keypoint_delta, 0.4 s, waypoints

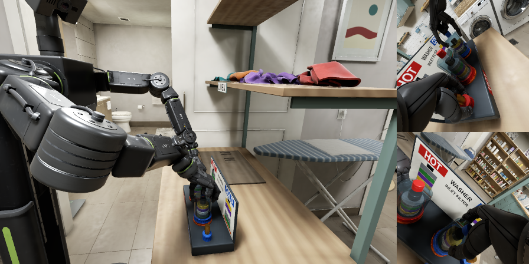R 24 375 538, 0 100 0, 98 0 17, 50, tips 14 8 104, 20 71 106, 5 70 105, -9 36 47, -18 35 43. L -6 439 734, 0 100 0, -52 0 85, 20, tips 13 -23 104, 20 -55 105, 5 -55 105, -8 -36 47, -18 -35 43. Base. Camera 493, 1 27 96, 100 -2 0

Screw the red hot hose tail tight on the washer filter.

R499500500513499462486500538t500498500i500503500m500503500r500500500l501499501 L500500499482500486519499514t500502500i499498500m500497500r500501500l500500500
